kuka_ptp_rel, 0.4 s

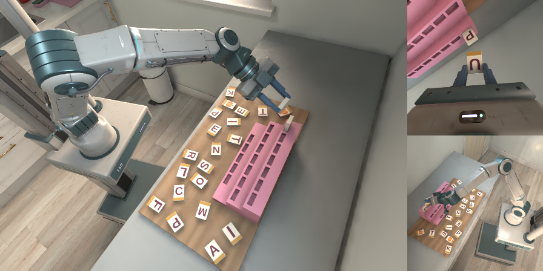R joints 21 37 62 97 88 -52 -59, 702 162 247, 76 -12 -64, 46 79 40, 35. Torso joints 512. Base. Camera 670 -281 718, -26 50 -83, 95 30 -11

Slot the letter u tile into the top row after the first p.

PTP_REL {A1 -2.49, A2 4.05, A3 -6.13, A4 2.19, A5 -11.25, A6 -0.56, A7 -11.19}
GRIP(25.8)
